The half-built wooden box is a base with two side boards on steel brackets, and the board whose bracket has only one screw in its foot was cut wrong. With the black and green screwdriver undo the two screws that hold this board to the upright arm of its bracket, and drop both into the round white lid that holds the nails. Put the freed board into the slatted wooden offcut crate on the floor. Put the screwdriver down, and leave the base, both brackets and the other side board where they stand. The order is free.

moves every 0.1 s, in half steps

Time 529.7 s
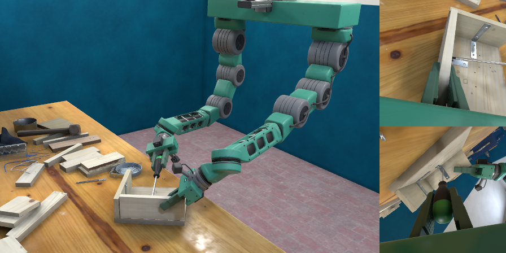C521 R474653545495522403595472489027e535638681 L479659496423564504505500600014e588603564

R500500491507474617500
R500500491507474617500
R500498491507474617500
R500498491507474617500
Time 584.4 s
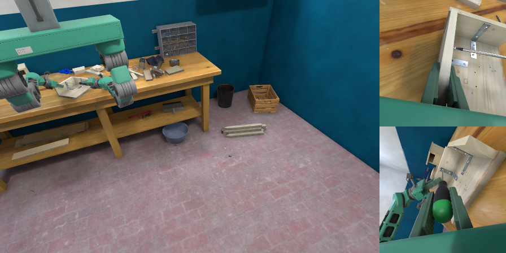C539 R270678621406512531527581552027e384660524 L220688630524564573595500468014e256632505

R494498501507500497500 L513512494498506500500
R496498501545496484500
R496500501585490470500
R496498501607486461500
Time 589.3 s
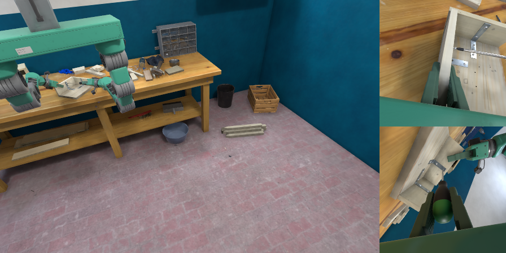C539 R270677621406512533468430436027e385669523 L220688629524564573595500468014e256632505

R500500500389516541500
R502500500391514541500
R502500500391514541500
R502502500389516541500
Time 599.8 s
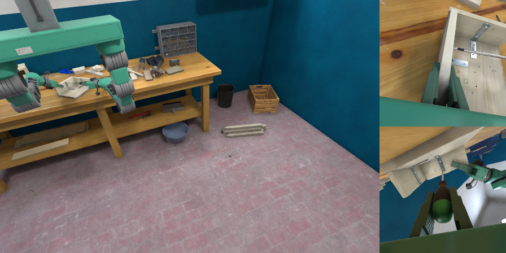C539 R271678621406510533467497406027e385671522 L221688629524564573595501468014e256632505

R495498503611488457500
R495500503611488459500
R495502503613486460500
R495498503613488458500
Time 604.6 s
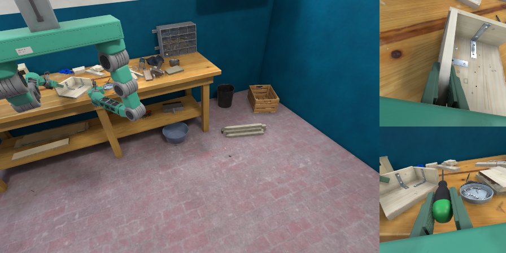C539 R296683613457505590590494543027e404673505 L220688629524564573595500468014e256632505

R498574516490504517500
R496566516
R497550510
R499536504500500500515
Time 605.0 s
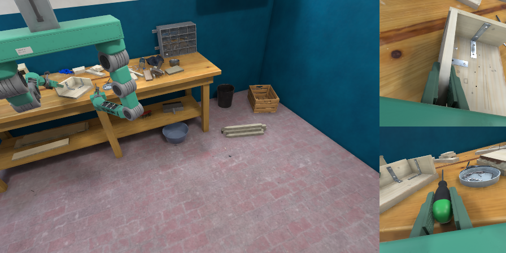C539 R295695616458506590591499543027e400673507 L220688629524564573595500468014e256632505

R502520498
hold
R500500498
hold
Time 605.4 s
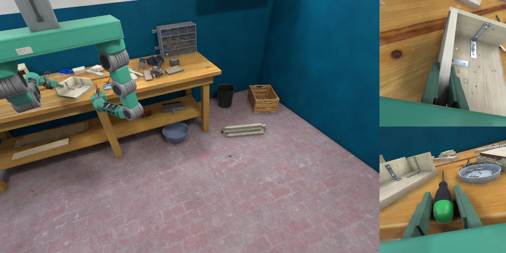C539 R295697616458506590591499542042e399673507 L220688629524564573595500468014e256632505

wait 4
R502502498
R504502499
hold
hold
hold
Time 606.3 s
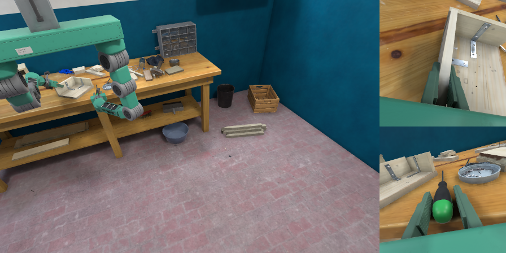C539 R295697616458506590591499542042e400673507 L220688629524564573595500468014e256632505

R503468490
R500438484500498502473
R475426490505490505500
R443432504509482507500
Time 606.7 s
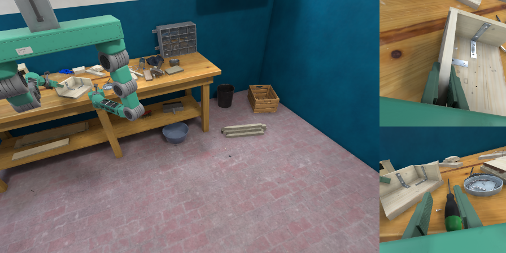C539 R292685614453503588588500547042e401673506 L220688629524564573595500468014e256632505

R415442514511476508500
R401450516513470508500
R395462515511466506500
R393468513508464503500
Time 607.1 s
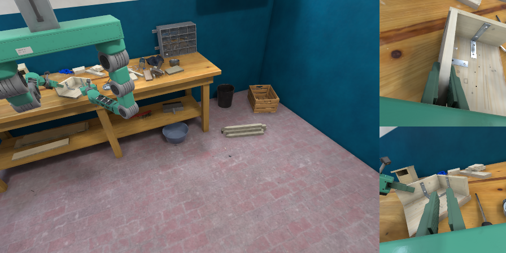C539 R271675617436493576577500564015e391674513 L220688629524564573595500468014e256632505

R393474513504462499500
R399480512501462494500
R424490509499470494500
R451498507497480493500
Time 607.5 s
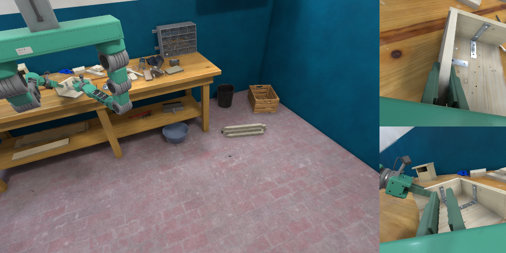C539 R252671620420494560560497580015e379672523 L220688629524564573595500468014e256632505

R467506503495486491500
R469504504495486491500
R467504505495486491500
R456504512494482487500
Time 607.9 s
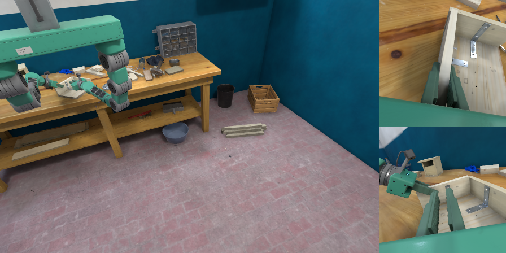C539 R245671621414500551551496586015e374669527 L220688629524564573595500468014e256632505

R445508516491476480500
R448514523487476476500
R462520527484480471500
R475522531482484469500
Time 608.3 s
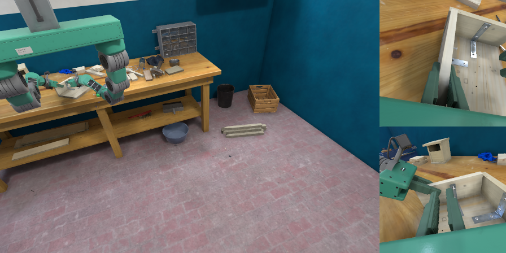C539 R235674626409520536537497593015e364662537 L220688629524564573595500468014e256632505

R485522534482488467500
R493528537484494467500
R493530535486498472500
R482534528489498480500
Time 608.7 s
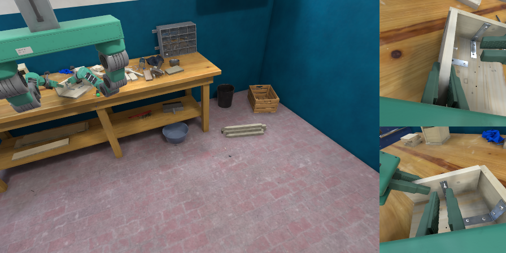C539 R232680633414542530532499595015e356653547 L220688629524564573595500468014e256632505

R471536520
R476524511
R492510501
hold
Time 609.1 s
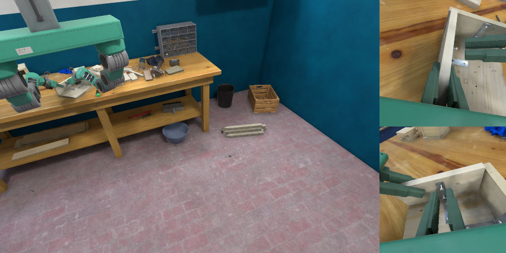C539 R228684635415544528532500595015e350647552 L220688629524564573595500468014e256632505

hold
hold
R490506503
R479512505
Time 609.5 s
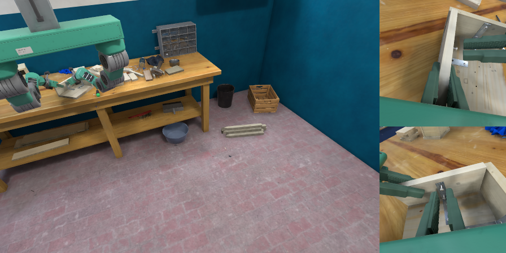C539 R226684636415544528532500595015e350647553 L220688629524564573595500468014e256632505

R479510507
R487510504
R494506501
hold
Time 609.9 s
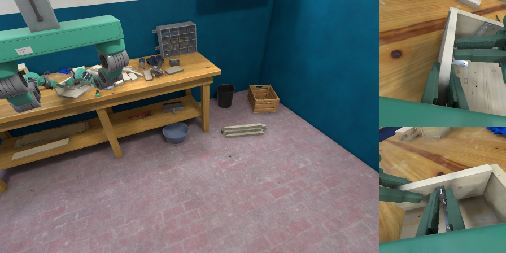C539 R224686637415544528532500595015e346643555 L220688629524564573595500468014e256632505

hold
R502502498500502500491
R502502498
R502502498500500500500
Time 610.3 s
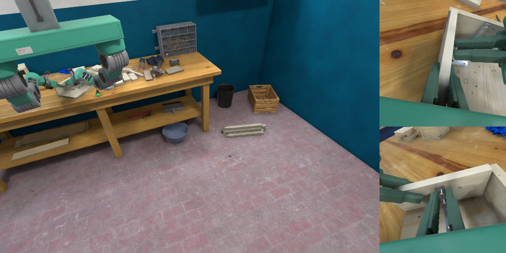C539 R224686637415544529532500595012e346643555 L220688629524564573595500468014e256632505

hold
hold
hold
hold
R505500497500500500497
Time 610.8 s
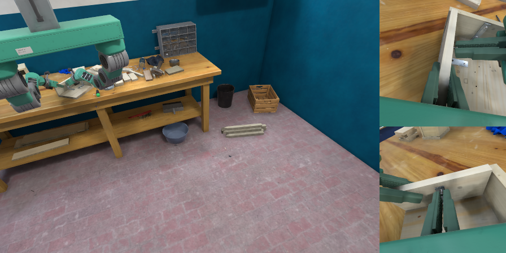C539 R224686637415544529532500595006e346643555 L220688629524564573595500468014e256632505

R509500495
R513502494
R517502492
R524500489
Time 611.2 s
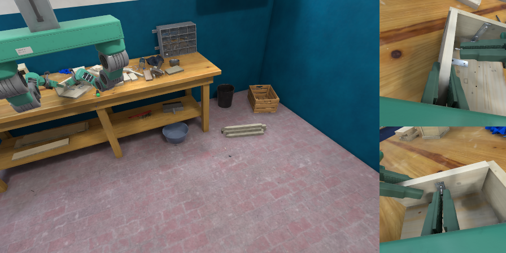C539 R227686636415544529532500595005e349646553 L221688629524564573595500468014e256632505

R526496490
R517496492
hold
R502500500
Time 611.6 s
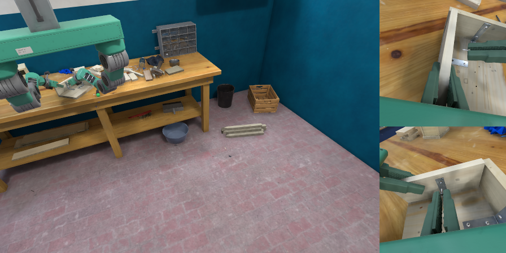C539 R229685635415544529532500595006e352649551 L221688629524564573595500468014e256632505

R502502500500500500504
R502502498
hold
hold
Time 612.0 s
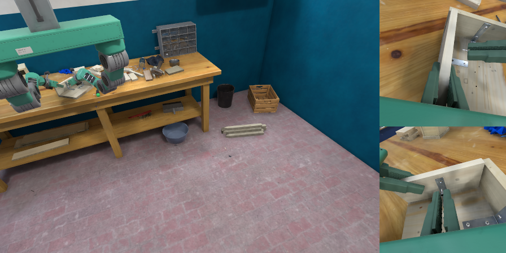C539 R229685635415544529532500595006e352649551 L221688629524564573595500468014e256632505

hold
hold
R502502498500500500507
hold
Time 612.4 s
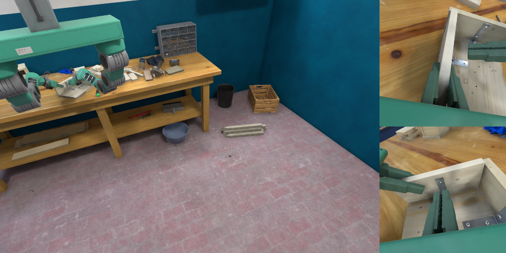C539 R229685635415544529532500595003e352649551 L221688629524564573595500468014e256632505

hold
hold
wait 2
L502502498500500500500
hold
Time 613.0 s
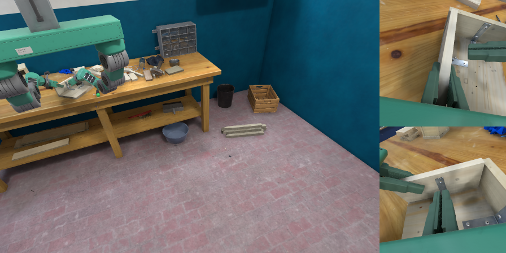C539 R229685635415544529532500595003e352649551 L221688629524564573595500468014e256632505

hold
hold
hold
R498510500500500500512
R496520499
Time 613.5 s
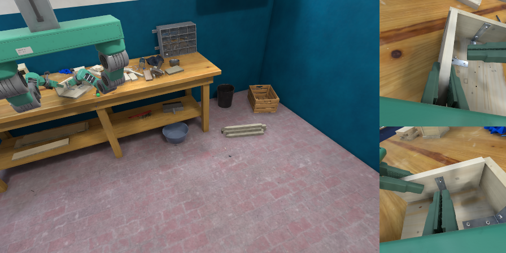C539 R229686635415544529532500595003e352649551 L221688629524564573595500468014e256632505

R494524499
R494520499
R494522499
R494522497500502500500
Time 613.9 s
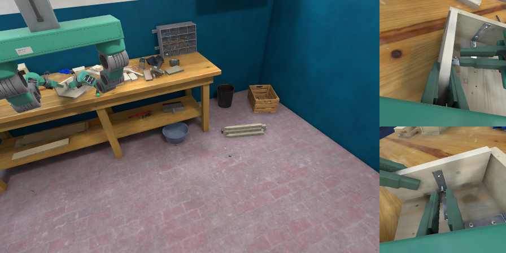C539 R228691635415544529532500595015e350648552 L221688629524564573595500468014e256632505

R496512499
hold
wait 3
R500502498
hold
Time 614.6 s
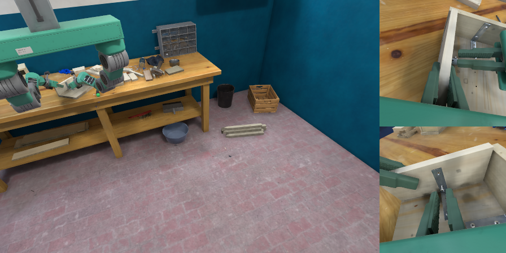C539 R227692634415544530533500594015e349647552 L221688629524564573595500468014e256632505

R498500500
hold
hold
R502502498
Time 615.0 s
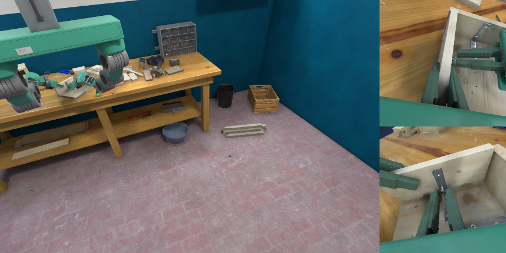C539 R227692635415544530533500594015e349647552 L221688629524564573595500468014e256632505

hold
hold
R494504501
R487508504
